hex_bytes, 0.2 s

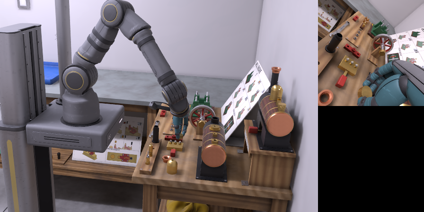R 94 525 1158, 0 100 0, 42 0 91, 18, tips 13 23 105, 20 53 106, 5 54 105. Base. Camera 636, 1 34 94, 100 -4 0

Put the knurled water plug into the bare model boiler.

56D74D69F8157F66DFF5E800800800800800800800800800800800800
